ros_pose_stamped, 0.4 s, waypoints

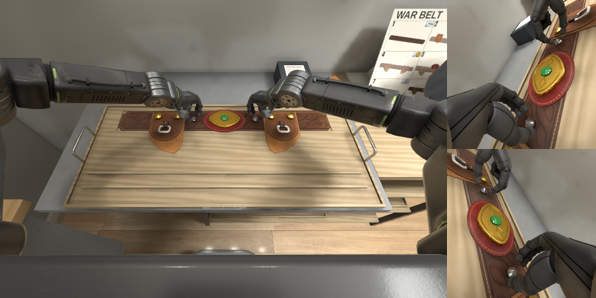R 577 -112 42, 0 0 -100, 82 57 0, 24, tips 12 21 105, 20 57 106, 5 58 105, -9 34 55, -18 32 49. L 576 103 41, 0 0 -100, -82 57 0, 24, tips 12 -21 105, 20 -57 105, 6 -58 105, -9 -34 54, -18 -33 49. Base. Head 0 58. Camera 124 0 552, 53 0 -85, 0 -100 0
right_pose: {position: {x: 0.5771, y: -0.1117, z: 0.0423}, orientation: {x: 0.462, y: 0.887, z: 0.001, w: 0.002}}
right_gripper: {position: 0.0235}
right_thumb: {thumb_x: 0.0124, thumb_y: 0.0214, thumb_z: 0.1048}
right_index: {index_x: 0.0198, index_y: 0.0574, index_z: 0.1058}
right_middle: {middle_x: 0.0050, middle_y: 0.0577, middle_z: 0.1053}
right_ring: {ring_x: -0.0086, ring_y: 0.0335, ring_z: 0.0546}
right_little: {little_x: -0.0180, little_y: 0.0322, little_z: 0.0492}
left_pose: {position: {x: 0.5757, y: 0.1028, z: 0.0411}, orientation: {x: 0.461, y: -0.887, z: -0.001, w: 0.001}}
left_gripper: {position: 0.0238}
left_thumb: {thumb_x: 0.0125, thumb_y: -0.0213, thumb_z: 0.1046}
left_index: {index_x: 0.0200, index_y: -0.0574, index_z: 0.1052}
left_middle: {middle_x: 0.0058, middle_y: -0.0579, middle_z: 0.1051}
left_ring: {ring_x: -0.0085, ring_y: -0.0339, ring_z: 0.0543}
left_little: {little_x: -0.0183, little_y: -0.0331, little_z: 0.0492}
base: {forward: 0.0000, left: 0.0000, turn_left: 0.000}
head: {pan: -0.002, tilt: 1.011}

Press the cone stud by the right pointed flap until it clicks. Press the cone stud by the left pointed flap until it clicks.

right_pose: {position: {x: 0.5771, y: -0.1119, z: 0.0462}, orientation: {x: 0.462, y: 0.887, z: 0.000, w: 0.001}}
right_thumb: {thumb_x: 0.0122, thumb_y: 0.0210, thumb_z: 0.1047}
right_middle: {middle_x: 0.0050, middle_y: 0.0582, middle_z: 0.1052}
right_ring: {ring_x: -0.0086, ring_y: 0.0337, ring_z: 0.0548}
right_little: {little_x: -0.0178, little_y: 0.0327, little_z: 0.0499}
left_pose: {position: {x: 0.5769, y: 0.1034, z: 0.0455}, orientation: {x: 0.461, y: -0.887, z: -0.001, w: 0.001}}
left_gripper: {position: 0.0241}
left_thumb: {thumb_x: 0.0120, thumb_y: -0.0212, thumb_z: 0.1046}
left_index: {index_x: 0.0204, index_y: -0.0575, index_z: 0.1051}
left_middle: {middle_x: 0.0058, middle_y: -0.0577, middle_z: 0.1051}
left_ring: {ring_x: -0.0085, ring_y: -0.0339, ring_z: 0.0550}
left_little: {little_x: -0.0182, little_y: -0.0332, little_z: 0.0492}
base: {forward: 0.0000, left: 0.0000, turn_left: 0.001}
